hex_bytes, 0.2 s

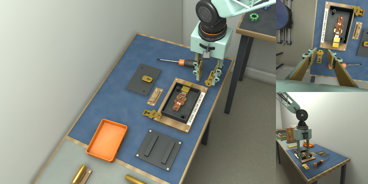R 153 921 693, 0 100 0, -89 0 46, 49. Camera 990, -11 82 57, 99 13 0

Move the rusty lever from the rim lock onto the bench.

A008E37CE800800800B86
